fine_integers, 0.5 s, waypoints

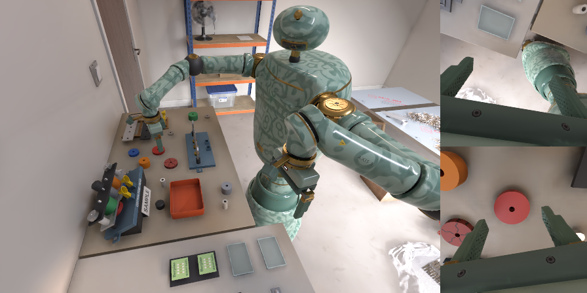R 594 -124 945, -2 -1 -100, 13 -99 1, 78. L 302 380 1087, 0 0 -100, 0 -100 0, 110. Base. Camera 579 651 1528, -26 -73 -63, -95 32 2
59405,-12391,94469,31237,2066,-401,7761,30156,38033,108688,-31412,-18,11,11000,0,0,0

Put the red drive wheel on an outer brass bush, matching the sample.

60139,-12139,94073,31235,2070,-195,7761,30174,38008,108669,-31381,-25,-8,11000,6,19,3
